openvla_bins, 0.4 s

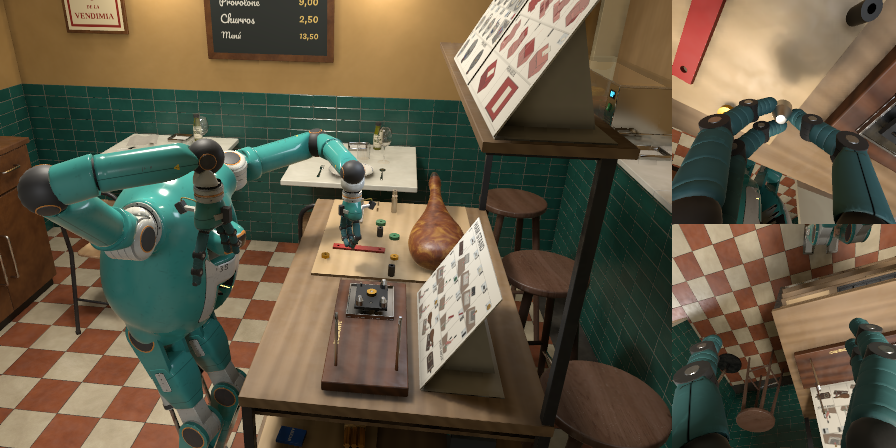R -259 81 1175, -1 91 42, 31 -39 87, 126, tips 0 -75 146, 12 74 147, -12 74 147. L 46 58 1727, -2 91 42, 40 39 -83, 6, tips 0 13 144, 12 -15 146, -12 -4 145. Base. Camera 1767, 1 -91 -42

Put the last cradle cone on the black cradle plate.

128 128 128 128 128 128 255 128 128 128 128 128 128 128 128 128 128 164 46 128 128 128 0 128 128 128 128 129 126 128 128 128 128 128 128
